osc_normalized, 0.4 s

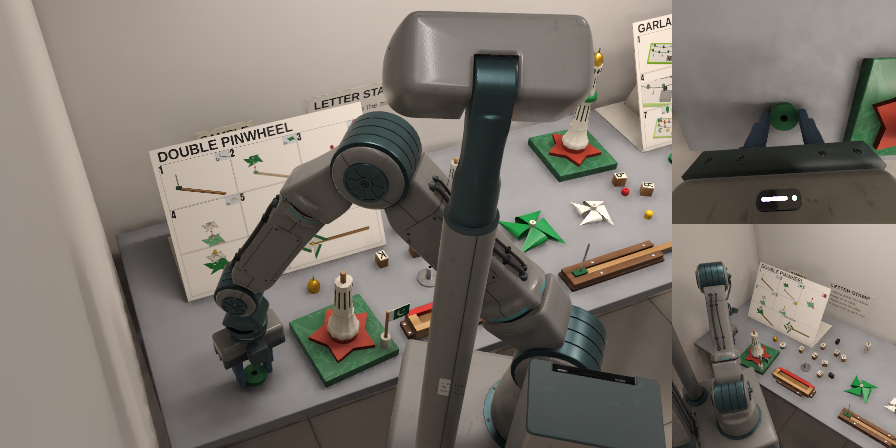R 102 475 23, 0 0 -100, 69 -73 1, 41. Camera -605 160 1116, 70 16 -70, 22 -98 -1

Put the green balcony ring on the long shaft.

[0.059, -0.075, 0.438, 0.000, 0.000, 0.000, 0.44]
